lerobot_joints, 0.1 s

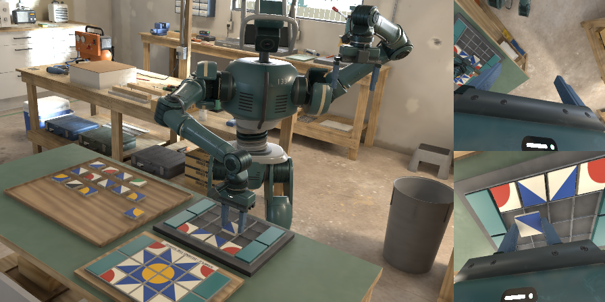R joints 87 22 -103 71 -87 76 86, 548 -117 62, -2 1 -100, -61 -79 0, 47. L joints 157 47 -119 99 -45 107 -132, 349 242 458, 1 0 -100, 0 100 0, 110. Torso joints 425. Base. Camera 1681 -238 750, -93 7 -37, 5 100 7
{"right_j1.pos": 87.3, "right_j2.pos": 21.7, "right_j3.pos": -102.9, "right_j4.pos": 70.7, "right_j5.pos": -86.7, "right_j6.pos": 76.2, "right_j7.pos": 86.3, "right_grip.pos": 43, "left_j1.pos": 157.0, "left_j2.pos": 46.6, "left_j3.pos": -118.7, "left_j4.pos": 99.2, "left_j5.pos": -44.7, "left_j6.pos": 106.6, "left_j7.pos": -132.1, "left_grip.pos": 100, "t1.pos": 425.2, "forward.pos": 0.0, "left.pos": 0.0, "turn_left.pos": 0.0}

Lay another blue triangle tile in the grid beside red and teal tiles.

{"right_j1.pos": 85.6, "right_j2.pos": 15.7, "right_j3.pos": -102.4, "right_j4.pos": 61.8, "right_j5.pos": -86.6, "right_j6.pos": 75.9, "right_j7.pos": 83.9, "right_grip.pos": 27, "left_j1.pos": 157.1, "left_j2.pos": 46.6, "left_j3.pos": -118.7, "left_j4.pos": 99.3, "left_j5.pos": -44.6, "left_j6.pos": 106.6, "left_j7.pos": -132.0, "left_grip.pos": 100, "t1.pos": 425.3, "forward.pos": 0.0, "left.pos": 0.0, "turn_left.pos": 0.0}
